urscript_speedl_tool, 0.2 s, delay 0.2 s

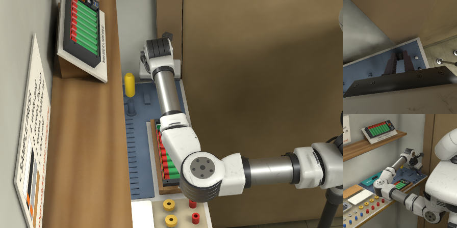R -31 998 1208, 1 86 50, 100 0 -2, 19. Camera 1021, 0 68 73, 100 0 0

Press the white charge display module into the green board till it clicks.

speedl(in_tool([-0.018, 0.001, -0.059, 0.02, 0.00, -0.04]), a=5)
rq_move(218)
